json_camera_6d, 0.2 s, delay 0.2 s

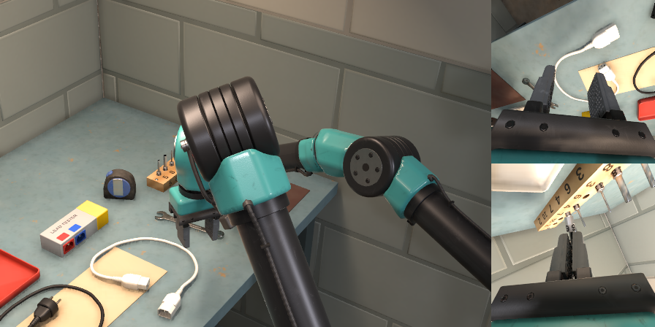R -105 -45 1808, -42 13 90, -91 -11 -41, 4. L -91 133 1428, -4 84 54, -90 21 -39, 45. Camera 1047, 4 -84 -55
{"right": {"position": [-0.105, -0.045, 1.808], "rotation": [-0.044, 0.986, -0.159, -0.906, -0.107, -0.410], "gripper": 0.004}, "left": {"position": [-0.091, 0.133, 1.428], "rotation": [0.440, 0.504, -0.743, -0.897, 0.208, -0.390], "gripper": 0.045}}

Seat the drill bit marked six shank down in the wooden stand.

{"right": {"position": [-0.148, -0.048, 1.826], "rotation": [0.255, 0.939, 0.232, -0.718, 0.344, -0.605], "gripper": 0.000}, "left": {"position": [-0.091, 0.133, 1.428], "rotation": [0.440, 0.504, -0.743, -0.897, 0.208, -0.390], "gripper": 0.045}}
